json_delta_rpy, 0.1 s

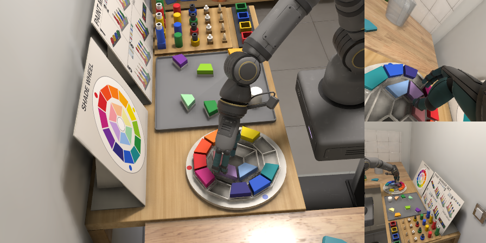R 417 284 66, 0 0 -100, 48 88 0, 39, tips 13 13 105, 17 66 105, 3 65 105. Base. Camera 468 880 865, 5 -67 -74, -100 2 -8

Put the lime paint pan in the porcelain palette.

{"arm": {"position": {"x": 1.5, "y": -16.3, "z": 3.4}, "rotation": {"roll": 0.0, "pitch": -0.1, "yaw": 0.9}}}
